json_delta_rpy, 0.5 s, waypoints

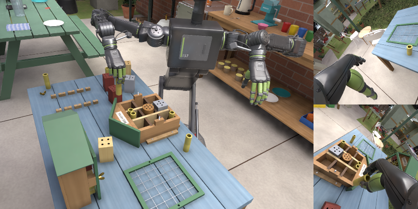R 354 -389 216, 1 0 -100, 88 47 1, 20, tips 16 31 126, 20 67 125, 3 66 126, -10 40 66, -21 39 59. L 500 161 267, 0 0 -100, -100 0 0, 96, tips 15 12 123, 21 -106 124, 4 -106 125, -13 -107 122, -28 -104 102. Base. Camera 1280 -285 771, -80 7 -60, 3 100 8

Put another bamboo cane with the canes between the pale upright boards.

{"right": {"position": {"x": 95.6, "y": 102.4, "z": -20.2}, "rotation": {"roll": 0.5, "pitch": 0.3, "yaw": 0.0}, "grip": 0.05, "thumb": {"thumb_x": -0.9, "thumb_y": 10.4, "thumb_z": -2.6}, "index": {"index_x": 0.0, "index_y": -0.8, "index_z": -0.2}, "middle": {"middle_x": 0.9, "middle_y": -8.4, "middle_z": -3.2}, "ring": {"ring_x": 0.0, "ring_y": 0.1, "ring_z": -0.5}, "little": {"little_x": 0.2, "little_y": 0.0, "little_z": 0.0}}, "left": {"position": {"x": 0.3, "y": 0.3, "z": -0.2}, "rotation": {"roll": 0.0, "pitch": 0.1, "yaw": 0.0}}, "base": {"forward": -0.1, "left": -0.1, "turn_left": 0.0}}
